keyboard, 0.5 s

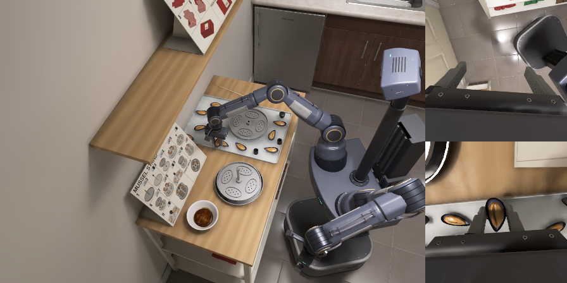R -111 1432 1025, 0 100 0, -93 -1 36, 36. L 228 1322 381, -7 100 5, 57 0 82, 110. Base. Camera 1503, -8 81 58, 100 10 0

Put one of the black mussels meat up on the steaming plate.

R> d31 r8 s107 e2 x4
